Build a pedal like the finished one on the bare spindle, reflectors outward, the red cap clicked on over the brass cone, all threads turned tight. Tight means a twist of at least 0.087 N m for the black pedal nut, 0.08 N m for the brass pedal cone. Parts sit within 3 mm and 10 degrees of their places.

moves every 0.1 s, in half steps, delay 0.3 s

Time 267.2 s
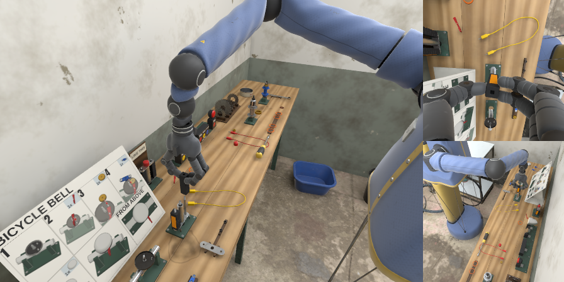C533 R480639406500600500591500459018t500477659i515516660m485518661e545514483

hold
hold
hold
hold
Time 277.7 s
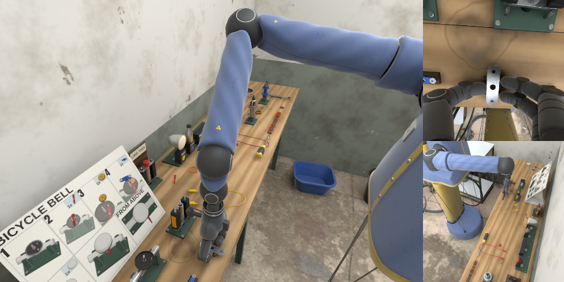C533 R504685374501600502540498592024t500476658i515522659m485522659e526531455

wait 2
Rt500502500i500498500m500498500
Rt500505500i500495500m500495500
hold
Rt500504500i500495500m500495500
Rt500499500i500499500m500499500
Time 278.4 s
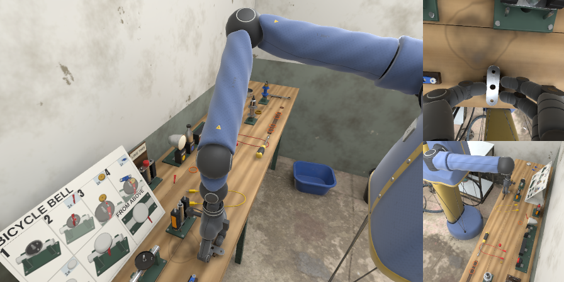C533 R504685374501600502540498592022t500477658i515522660m485522660e526531455

Rt500501499i500498499m500498499
R502500498t500503498i500497498m500497498
hold
Ri500498499m500498499
Ri500498500
hold
R500498498t500504498i500497499m500497499
R502478498
R502452498
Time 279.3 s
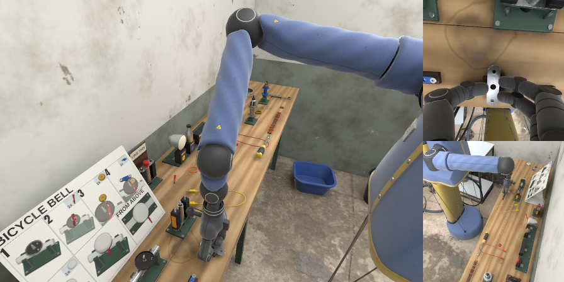C533 R504685374501600502540498592016t500479658i515518660m485518659e526531455

R500420498
R498398498t500506498i500496499m500496499
R492394506500506500500e527426520
R481400519500516498500t500507497i500495498m500495498e532430528
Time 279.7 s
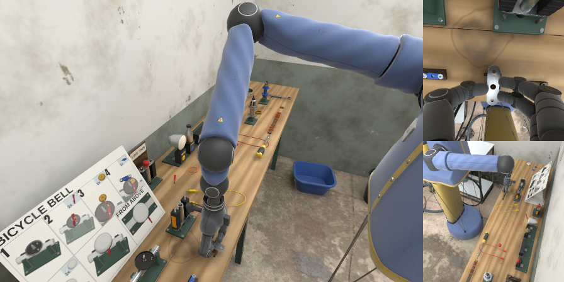C533 R504677374501600502540498592016t500480658i515518660m485518660e527528456

R475426524500536498500t500507496i500494497m500493497
R475456522500558498500
R475474522500570498500t500508495i500493497
R473478524500572500500
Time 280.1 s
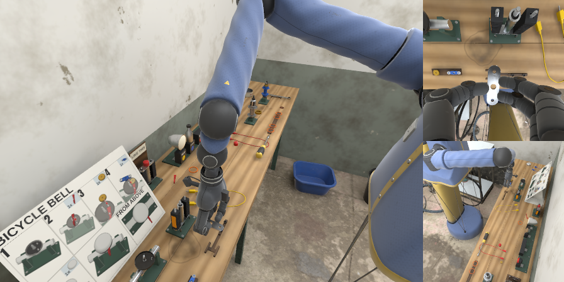C533 R501655377500600501549499587015t500480659i515518660m485518660e533511460

R472482526502570500500t500509494i500492496m500492496
R470484530502570500500e507514524
R470484530500570500500e510514525
R470484530500568500500t500511494i500491496m500491496e510518527
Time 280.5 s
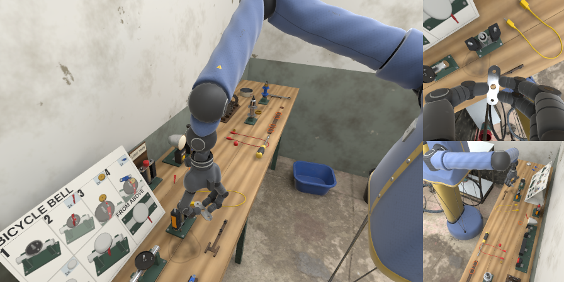C533 R495650383501600500586499551015t500480659i515518660m485518660e536512468

R470486528500564500500e507520524
R473488524500556500500t500512493i500490495m500490495e505518518
R479492519502546500500e505512516
R485492515502536500500
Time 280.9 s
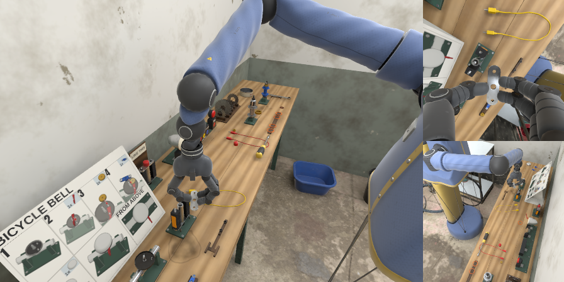C533 R489647389502600500600498506015t500480659i515518660m485518660e539515474

R489492509502528500500t500513493i500489495m500489495
R490494505500520500500t500514492i500488494
R496496502500510502500m500488494
Rt500515491
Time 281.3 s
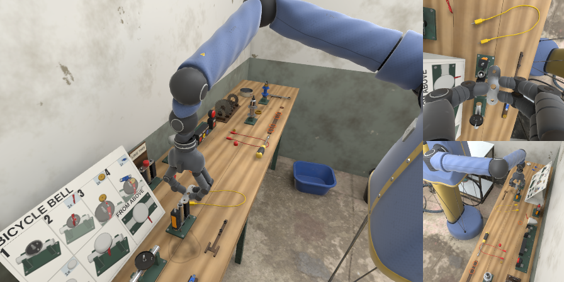C533 R483645395502600499594498467015t500480659i515518660m485518660e540517477

hold
hold
Rt500514491
hold
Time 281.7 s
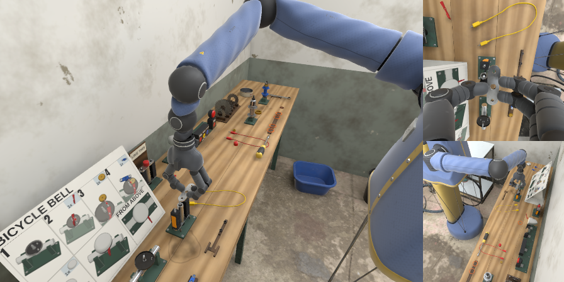C533 R482645396501600499592499460015t500480659i515518660m485518660e540518478

R500498496
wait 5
R486512501500502500500
R472528508500506500500
R472532508500506500500
R478528503500504500500
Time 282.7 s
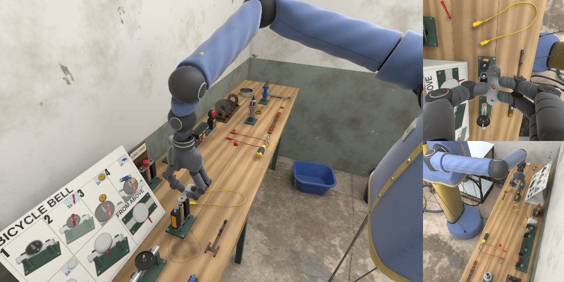C533 R482645395501600499592499460015t500480659i515518660m485518660e540518478

R488524501
R500522500
R504512498
R502502498
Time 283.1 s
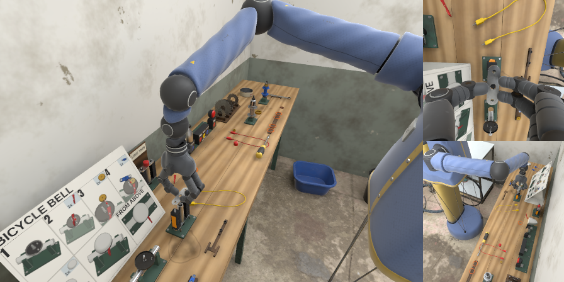C533 R476652397502600499590498457015t500480659i515518660m485518660e538523477

hold
hold
hold
R500502498
R500506498
